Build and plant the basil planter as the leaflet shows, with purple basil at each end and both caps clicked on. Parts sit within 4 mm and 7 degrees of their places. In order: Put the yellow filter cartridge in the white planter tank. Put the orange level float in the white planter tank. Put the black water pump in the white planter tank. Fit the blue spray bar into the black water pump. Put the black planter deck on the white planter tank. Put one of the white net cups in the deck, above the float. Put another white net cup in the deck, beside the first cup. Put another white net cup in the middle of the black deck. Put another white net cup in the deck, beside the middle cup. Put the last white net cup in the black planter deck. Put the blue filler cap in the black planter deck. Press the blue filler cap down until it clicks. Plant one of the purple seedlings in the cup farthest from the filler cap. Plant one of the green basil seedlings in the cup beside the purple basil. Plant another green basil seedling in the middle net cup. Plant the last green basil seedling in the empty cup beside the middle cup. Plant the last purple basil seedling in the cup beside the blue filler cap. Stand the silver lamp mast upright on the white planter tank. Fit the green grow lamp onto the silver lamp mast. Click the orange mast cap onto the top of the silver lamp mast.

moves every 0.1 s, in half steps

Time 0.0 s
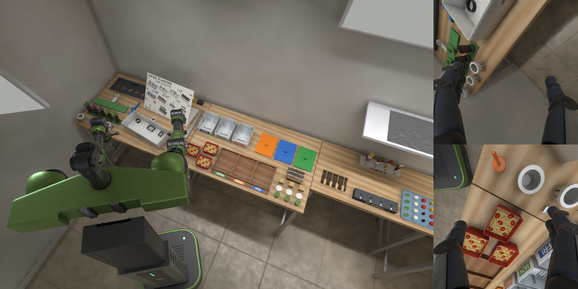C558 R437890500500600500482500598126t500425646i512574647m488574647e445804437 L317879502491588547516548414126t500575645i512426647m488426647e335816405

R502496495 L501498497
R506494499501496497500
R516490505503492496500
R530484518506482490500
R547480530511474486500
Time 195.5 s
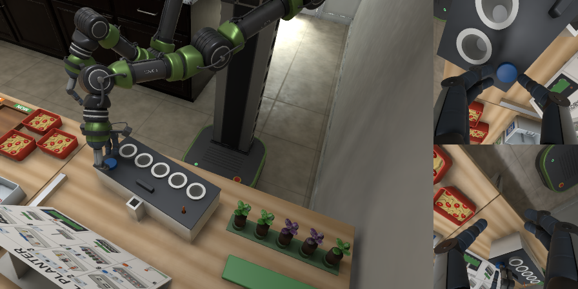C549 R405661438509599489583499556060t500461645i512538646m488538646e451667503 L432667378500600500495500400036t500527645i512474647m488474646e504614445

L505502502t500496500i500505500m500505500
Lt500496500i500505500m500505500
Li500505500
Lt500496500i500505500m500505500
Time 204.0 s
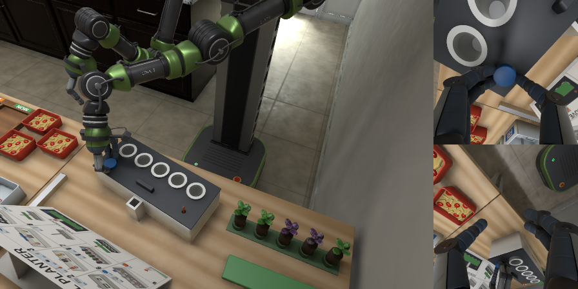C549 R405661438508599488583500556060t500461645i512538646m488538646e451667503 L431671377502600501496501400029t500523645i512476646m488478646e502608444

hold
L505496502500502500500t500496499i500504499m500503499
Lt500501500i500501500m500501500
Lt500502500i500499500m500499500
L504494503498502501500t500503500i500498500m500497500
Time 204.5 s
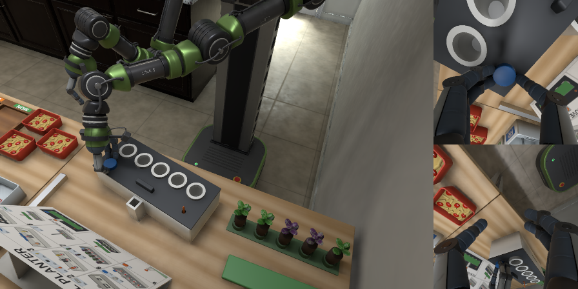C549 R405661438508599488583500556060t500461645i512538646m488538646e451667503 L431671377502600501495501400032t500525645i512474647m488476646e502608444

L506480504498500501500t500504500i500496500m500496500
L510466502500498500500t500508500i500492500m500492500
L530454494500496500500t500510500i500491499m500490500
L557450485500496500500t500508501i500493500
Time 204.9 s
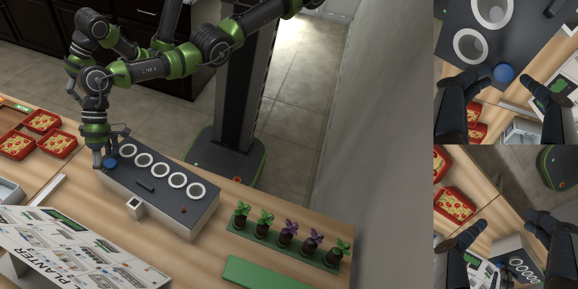C549 R405661438508599488583500556060t500461645i512538646m488538646e451667503 L433666376502600500496500400049t500533645i512467646m488468646e503611444

L593458471500494500500
L618466463500494500500
L637476456500494500500t500501500
L642482453500494500500
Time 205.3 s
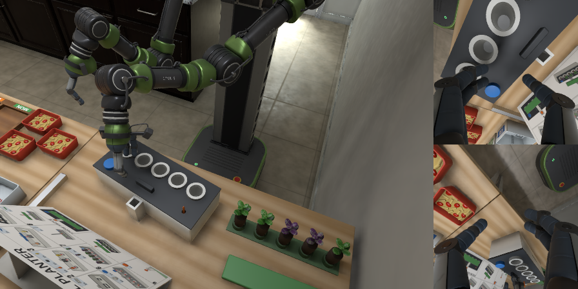C549 R405661438508599488583500556060t500461645i512538646m488538646e451667503 L450661370501600500499500400055t500536646i512464647m488465646e512626442

L644486452500492500500
L644488452500492500500
L642490453500492500500
L643492450500492500500
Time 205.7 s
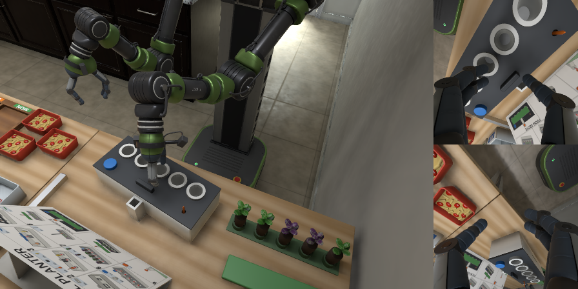C549 R405661438508599488583500556060t500461645i512538646m488538646e451667503 L472660362501600500503500400055t500537646i512464647m488465646e524637439

L643492450
L643494450500494500500
L643494450500492500500
R503498501 L643496450500492500500
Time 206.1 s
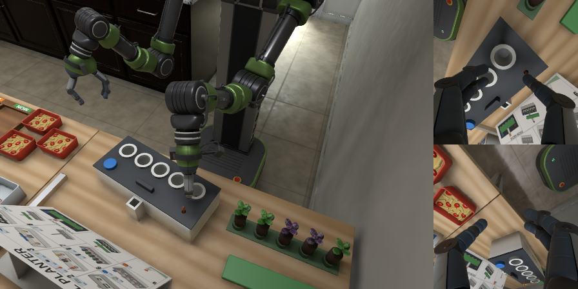C549 R405661438508599488583500556060t500461645i512538646m488538646e451667503 L494659354500600500507500400055t500537646i512464647m488465646e535643435

L643496450500492500500
L643498450500492500500
L641498451500492500500
L642500453500492500500
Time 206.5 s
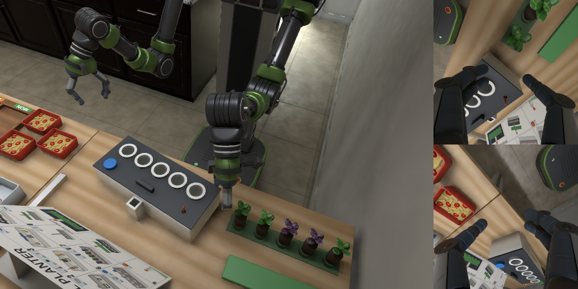C549 R405661437508599488583500556060t500461645i512538646m488538646e451667503 L516659346500600500511500401055t500537646i512464647m488465646e546645432

L641498451
L643498450500494500500
L643500450500492500500
L641502451498492501500
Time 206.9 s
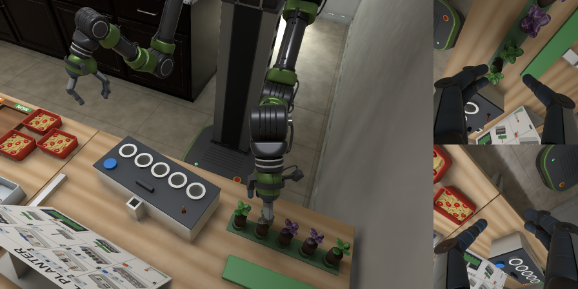C549 R405661437508599488583500556060t500461645i512538646m488538646e451667503 L539659337500600500515500401055t500537646i512464647m488465646e556645427

L641502451498492501500
L641504451497492499500
L638506453
L630508457499494498500
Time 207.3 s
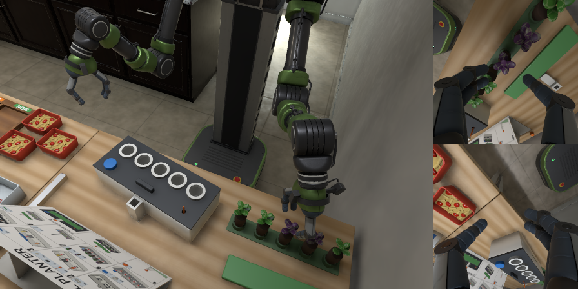C549 R405660437508599488583500556060t500461645i512538646m488538646e451667503 L561660329500600500519500402055t500537646i512464647m488465646e567644424

L609510463500494500500
L585512473
L553510485
hold
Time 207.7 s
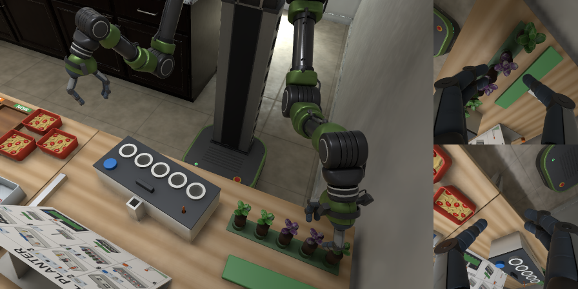C549 R405660437508599488583500556060t500461645i512538646m488538646e451667503 L574662324500600500521500402055t500537646i512464647m488465646e574641421

hold
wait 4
L499498503
L495498503
hold
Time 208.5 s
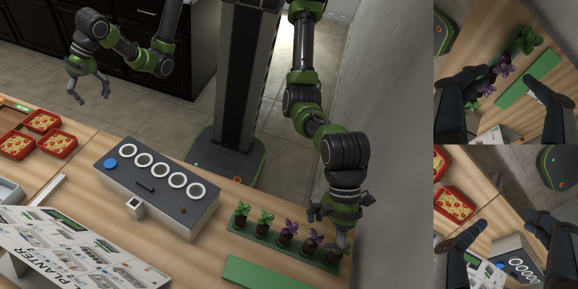C549 R405660437508599488583500556060t500461645i512538646m488538646e451667503 L574662324500600500521500402055t500537646i512464647m488465646e574641421

hold
hold
hold
L501514502
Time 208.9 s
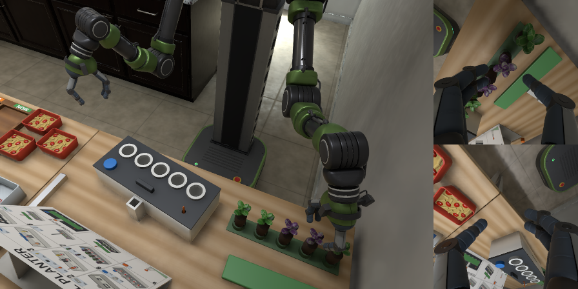C549 R405660437508599488583500556060t500461645i512538646m488538646e451667503 L574662324500600500521500402055t500537646i512464647m488465646e574641421

L501532502500498500500
L502558504
L502572504
L503576505
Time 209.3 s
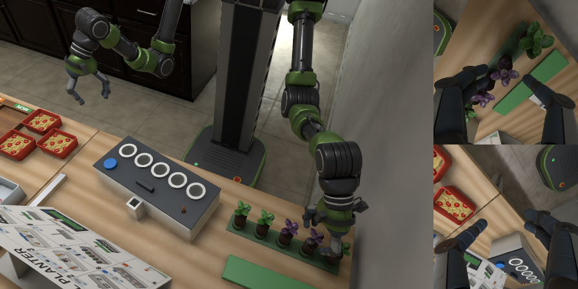C549 R405660437508599488583500556060t500461645i512538646m488538646e451667503 L574671324500600500522500402055t500537646i512464647m488465646e574644423

L502570504
L502556504
L502544504
L501526502
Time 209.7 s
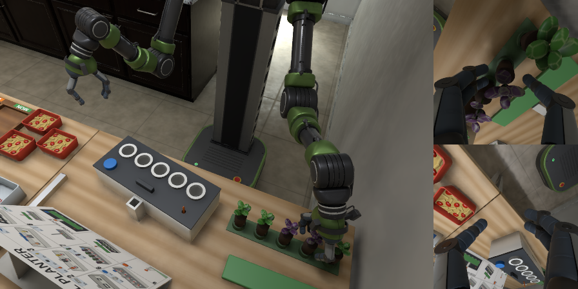C549 R405660437508599488583500556060t500461645i512538646m488538646e451667503 L574680324500600500522500402055t500537646i512464647m488465646e574647425

hold
L499504503
hold
hold
hold
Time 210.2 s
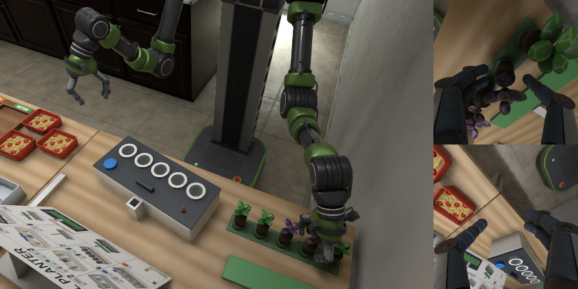C549 R405660437508599488583500556060t500461645i512538646m488538646e451667503 L574681324500600500522500402055t500537646i512464647m488465646e574647426

Lt500492500i500509500m500508501
Lt500488500i500512500m500511501
Lt500488500i500512500m500512500
Lt500488500i500513500m500513500
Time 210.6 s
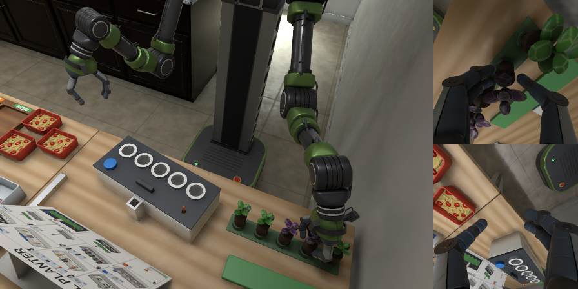C549 R405660437508599488583500556060t500461645i512538646m488538646e451667503 L574681324500600500522500402033t500525646i512475647m488475647e574647426

Lt500496500i500502500m500502500
Lt500495499i500504499m500504499
Lt500494497i500505498m500504498
Lt500494498
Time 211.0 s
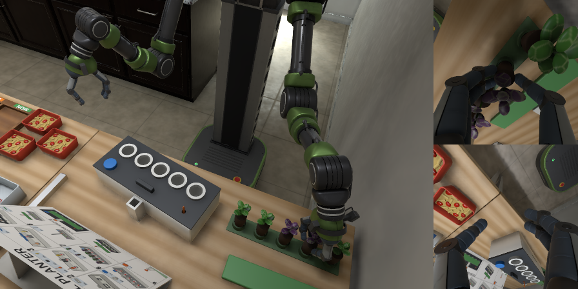C549 R405660437508599488583500556060t500461645i512538646m488538646e451667503 L574681324500600500522500402026t500521645i512478647m488479646e574647426

Lt500494498i500507498m500505499
Lm500505499
hold
hold
L501482502
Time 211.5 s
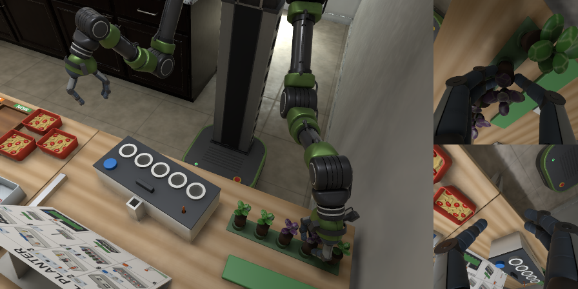C549 R405660437508599488583500556060t500461645i512538646m488538646e451667503 L574681324500600500522500402024t500521645i512479646m488480646e574647426

L501466502
L498440496
L493420490500504500500
L479400477500506500500
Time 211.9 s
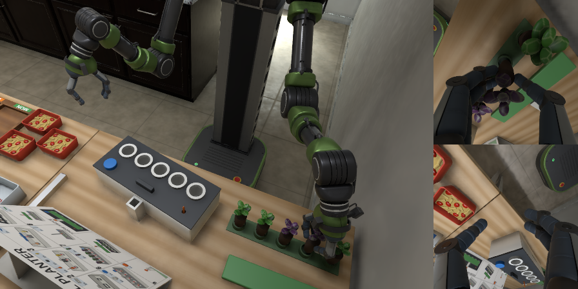C549 R405660437508599488583500556060t500461645i512538646m488538646e451667503 L574674324500600500522500402023t500521645i512480646m488480646e574645424

L461392468502508499500
L432402463502508499500
L407418462502510499500
L384442469502510499500
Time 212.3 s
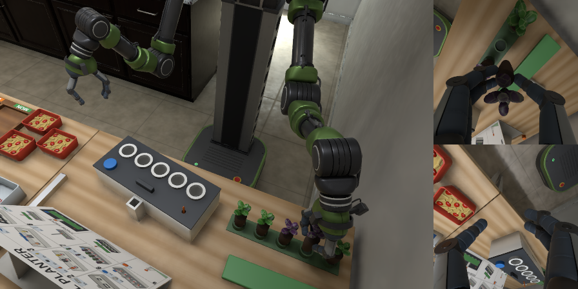C549 R405660437508599488583500556060t500461645i512538646m488538646e451667503 L565659318500600501517501402023t500520645i512480646m488481646e570634416

L371458480502510499500
L362472498500508500500
L361480514500508500500
L364488533501508502500
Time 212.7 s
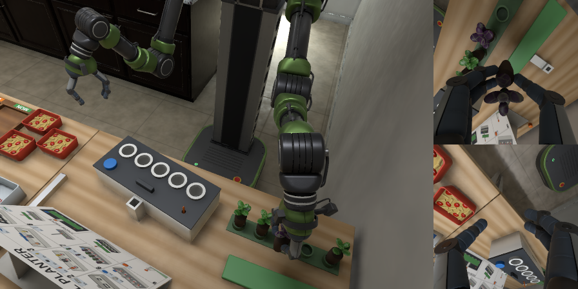C549 R405661437508599488583500556060t500461645i512538646m488538646e451667503 L544654316501600502512502401023t500520645i512480646m488481646e559626413

L368490549501508502500
L376494565501508502500
L382496577501508502500
L393496590499508503500
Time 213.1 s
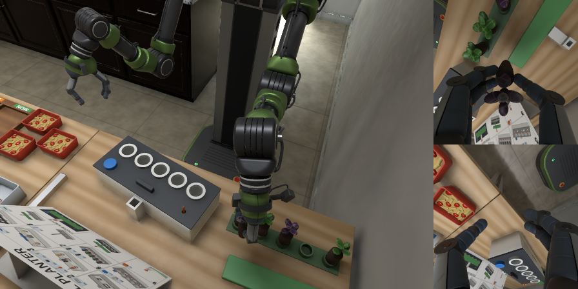C549 R405661437508599488583500556060t500461645i512538646m488538646e451667503 L524653325500600502508502400023t500520645i512480646m488481646e550628417

L400498600501506502500
L402498603
L403498605
L409498604
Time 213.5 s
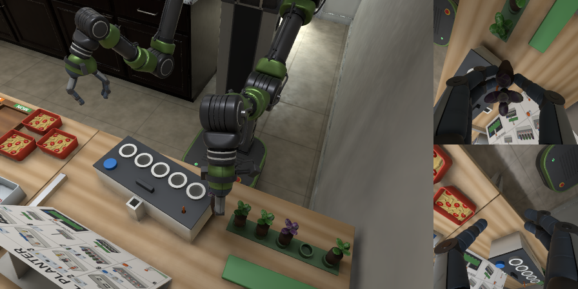C549 R405661438508599488583500556060t500461645i512538646m488538646e451667503 L508653340500600502505502400022t500520645i512480646m488481646e542636425

L417500602
L440504584
L460510563
L480510537
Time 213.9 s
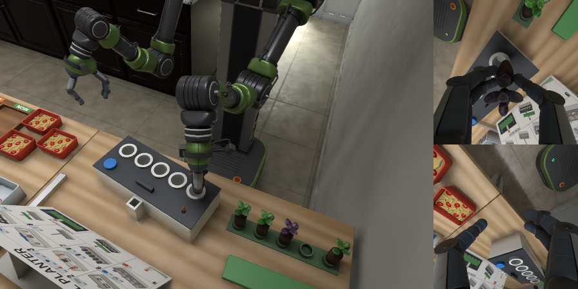C549 R405661438508599488583500556060t500461645i512538646m488538646e451667503 L497653354500600502505502400022t500520645i512480646m488481646e537641433

L491506518
hold
hold
hold
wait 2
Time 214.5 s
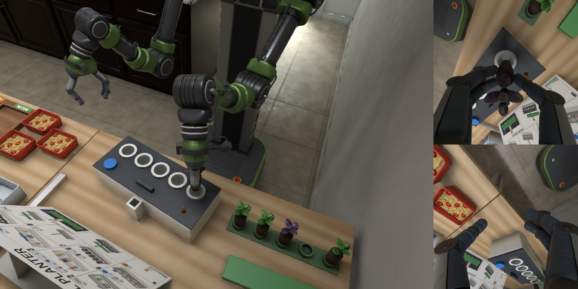C549 R405661438508599488583500556060t500461645i512538646m488538646e451667503 L495654356500600503505503400022t500520645i512480646m488481646e536642434

hold
L504498500
hold
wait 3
L504506504498500501500
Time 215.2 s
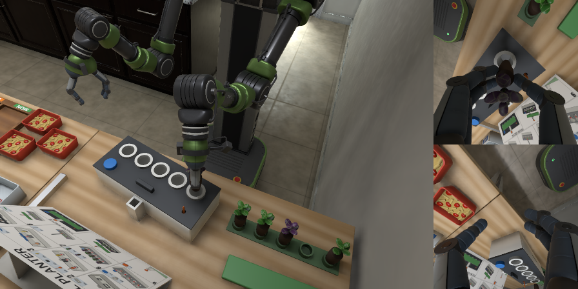C549 R405661438508599488583500556060t500461645i512538646m488538646e451667503 L495654356500600503505503400022t500520645i512480646m488481646e536642434

L505514506
L505522506499500503500
L504522503
L503522501
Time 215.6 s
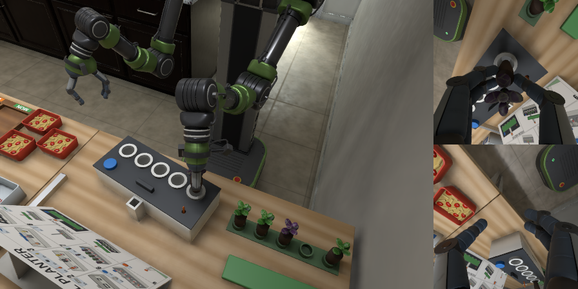C549 R405661438508599488583500556060t500461645i512538646m488538646e451667503 L496658356499600502505502400022t500520645i512480646m488481646e538644435

L503526501
L502538504
L502550504
L501554502
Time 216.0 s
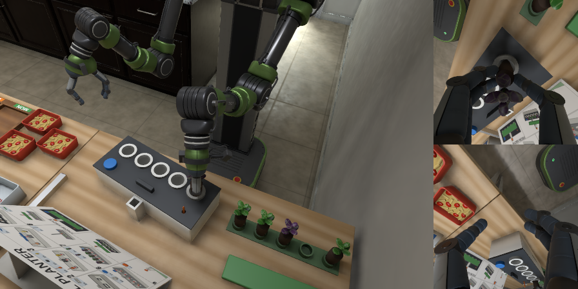C549 R405661438508599488583500556060t500461645i512538646m488538646e451667503 L496664356498600502505502400022t500520645i512480646m488481646e539646437

L501548502
L503532501
L503516501
hold
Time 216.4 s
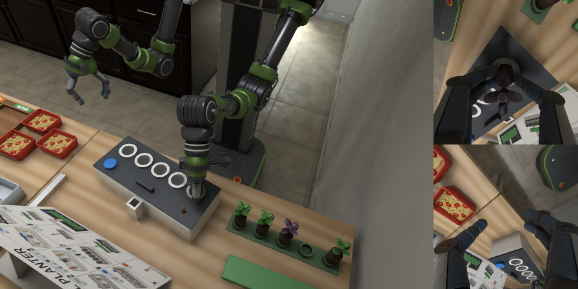C549 R405661438508599488583500556060t500461645i512538646m488538646e451667503 L496669356498600502505502400022t500520644i512480646m488481646e540648438

hold
hold
L501502502500502500500t500498500i500503500m500502500
Lt500501500i500501500m500501500
Lt500502500i500498500m500498500
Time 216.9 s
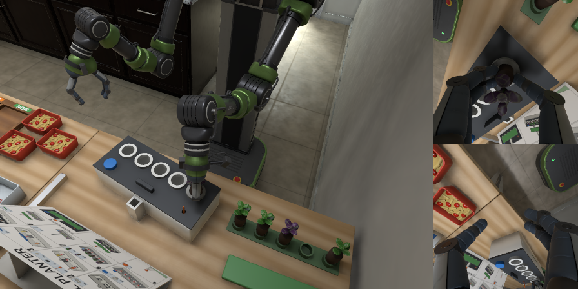C549 R405661438508599488583500556060t500461645i512538646m488538646e451667503 L496669356498600502505502400023t500520644i512480646m488481646e540649438

L501500502t500503500i500497500m500497500
L501488502t500504500i500495500m500495500
L502470504t500509501i500491500m500491500
L503442501500498500500t500519501i500483500m500484500
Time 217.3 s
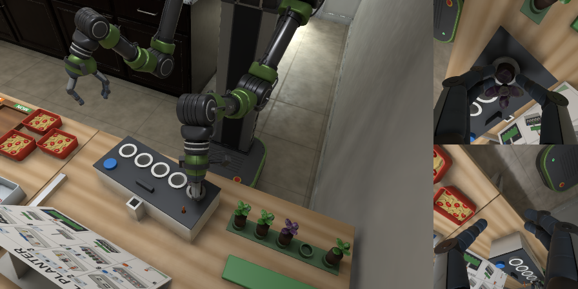C549 R405661437508599488583500556060t500461645i512538646m488538646e451667503 L496667356499600502504502400035t500526645i512474646m488474646e540648438

L507420501t500522501i500479500m500479500
L525412492500496500500m500483500
L550420484500494500500i500490500
L583440469500492500500
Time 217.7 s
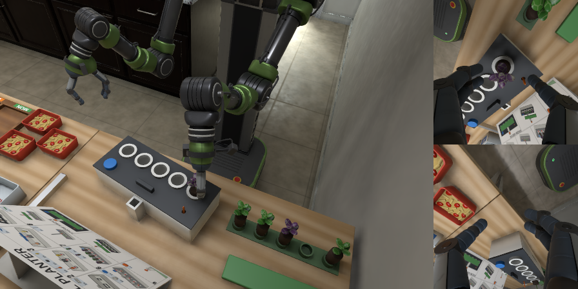C549 R405661438508599488583500556060t500461645i512538646m488538646e451667503 L500654355499600502507502400073t500546645i512455646m488456647e539644434

L609462458500490500500
L628478451499488498500t500501500
L637488447499486498500
L639494448499486498500
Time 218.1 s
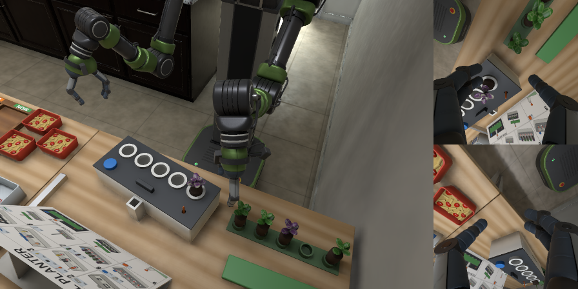C549 R405661437508599488583500556060t500461645i512538646m488538646e451667503 L519651347499600501513502401075t500546645i512455646m488455646e546643429

L639498448499486498500
L639500448499486498500
L638502446499486498500
L638504446499486498500
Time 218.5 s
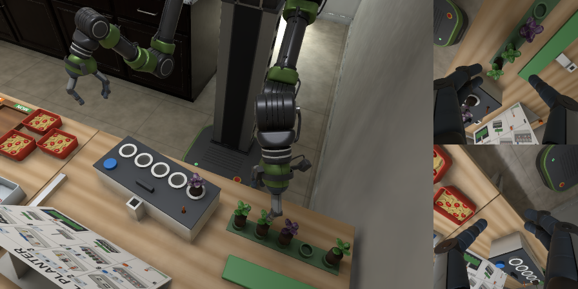C549 R405661437508599488583500556060t500461645i512538646m488538646e451667503 L541651338499600501521501402075t500547645i512455646m488455646e556642425

L639506448499486498500
L638510448497486499500
L638512448497486499500
L638516448497486499500
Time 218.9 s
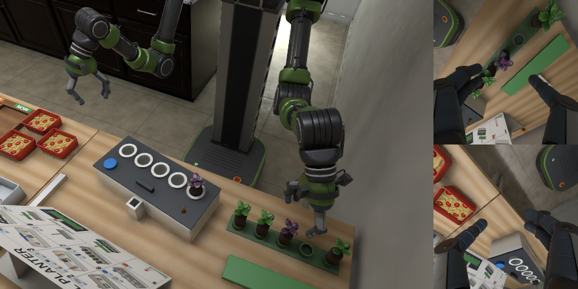C549 R405660437508599488583500556060t500461645i512538646m488538646e451667503 L562653329500600501528501404075t500547645i512455646m488455646e566640421

L636520449499486498500
L631528449499486498500
L621534455499486498500
L596542465
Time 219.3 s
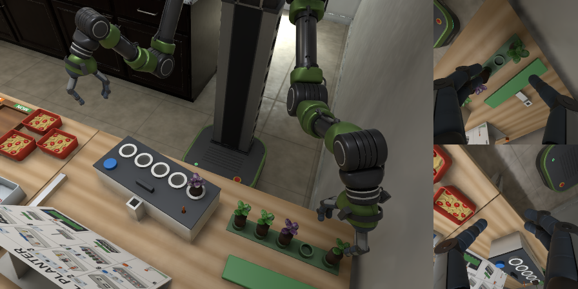C549 R405660437508599488583500556060t500461645i512538646m488538646e451667503 L583657321500600501536501407075t500547645i512455646m488455646e576636417

L567542477498492501500
L538532490
L516516496
L504504500499498498500
